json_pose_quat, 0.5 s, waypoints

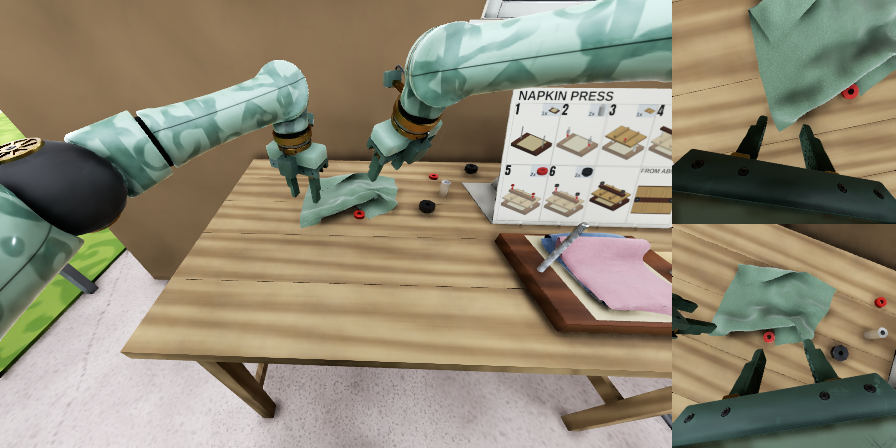R 660 -126 146, 47 10 -88, 47 -87 15, 53. L 679 44 77, 12 -7 -99, -49 -87 0, 46. Base. Head -3 41. Camera 244 -4 364, 75 -4 -66, -5 -100 0
{"right": {"position": [0.660, -0.126, 0.146], "rotation": [0.014, 0.935, 0.254, 0.246], "gripper": 0.053}, "left": {"position": [0.679, 0.044, 0.077], "rotation": [0.019, 0.965, -0.254, 0.065], "gripper": 0.046}, "base": [0.000, 0.000, 0.000], "head": [-0.050, 0.721]}

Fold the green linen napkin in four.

{"right": {"position": [0.683, -0.128, 0.098], "rotation": [-0.003, 0.984, 0.098, 0.151], "gripper": 0.050}, "left": {"position": [0.682, 0.041, 0.064], "rotation": [0.010, 0.963, -0.266, 0.037]}}
